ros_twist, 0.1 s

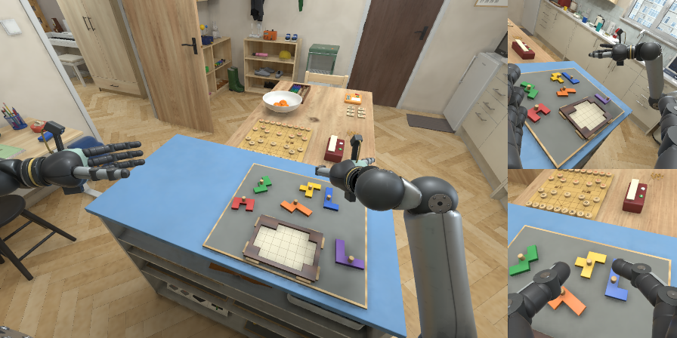R 653 -72 1089, 83 20 -52, 25 -97 2, 40, tips 0 -31 145, 23 100 132, 0 27 147, -23 100 132. L 422 384 1194, 53 -85 -7, -78 -51 35, 126, tips 0 76 145, 23 -74 147, 0 -74 147, -23 -74 147. Camera 135 25 1492, 73 20 -65, 26 -96 0

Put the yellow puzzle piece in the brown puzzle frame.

right_twist: {linear: {x: 0.065, y: 0.082, z: -0.044}, angular: {x: -0.06, y: 0.27, z: -0.63}}
right_gripper: {position: 0.040}
right_thumb: {thumb_x: 0.000, thumb_y: 0.000, thumb_z: 0.000}
right_index: {index_x: 0.000, index_y: 0.000, index_z: 0.000}
right_middle: {middle_x: 0.000, middle_y: 0.000, middle_z: 0.000}
right_ring: {ring_x: 0.000, ring_y: 0.000, ring_z: 0.000}
left_twist: {linear: {x: 0.000, y: 0.000, z: 0.000}, angular: {x: 0.00, y: 0.00, z: 0.00}}
left_gripper: {position: 0.126}
left_thumb: {thumb_x: 0.000, thumb_y: 0.000, thumb_z: 0.000}
left_index: {index_x: 0.000, index_y: 0.000, index_z: 0.000}
left_middle: {middle_x: 0.000, middle_y: 0.000, middle_z: 0.000}
left_ring: {ring_x: 0.000, ring_y: 0.000, ring_z: 0.000}
